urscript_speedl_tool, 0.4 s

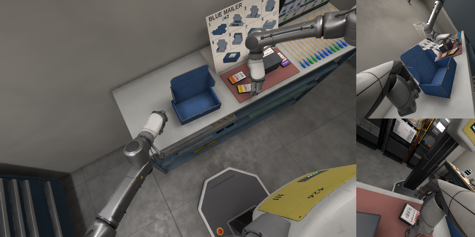R 329 852 513, 0 100 -1, 11 -1 -99, 86, tips 10 0 134, 24 103 137, 6 103 135, -11 103 131. L -112 785 299, 17 88 44, -31 47 -83, 0, tips 22 -48 87, 19 -51 134, 7 -47 81, -11 -43 71. Base. Camera 1786, -6 93 36, 100 7 0

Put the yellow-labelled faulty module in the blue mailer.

speedl(in_tool([-0.001, -0.003, 0.046, 0.00, 0.00, 0.00]), a=5) # right
rq_move(114) # right
set_thumb([0.006, 0.034, 0.001]) # right
set_index([0.000, -0.025, -0.001]) # right
set_middle([0.000, -0.035, 0.000]) # right
set_ring([0.000, -0.035, 0.000]) # right
speedl(in_tool([0.000, 0.000, 0.000, 0.00, 0.00, 0.00]), a=5) # left
rq_move(255) # left
set_thumb([0.000, 0.000, 0.000]) # left
set_index([0.000, 0.000, 0.000]) # left
set_middle([0.000, 0.000, 0.000]) # left
set_ring([0.000, 0.000, 0.000]) # left
set_base([0.000, 0.000, 0.000])
